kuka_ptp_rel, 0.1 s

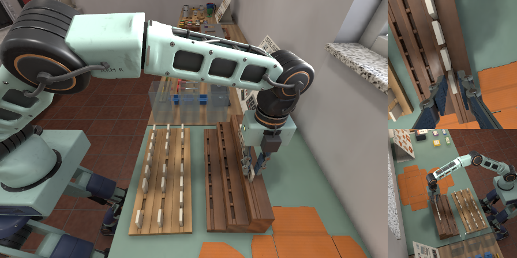R joints 12 50 26 60 -20 74 -80, 664 9 147, 0 0 -100, 100 2 0, 22. Torso joints 268. Base. Camera 518 -292 580, -3 72 -69, 100 3 -2

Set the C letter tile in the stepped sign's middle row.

PTP_REL {A1 0.09, A2 -1.42, A3 0.23, A4 0.03, A5 0.40, A6 1.35, A7 -0.02}
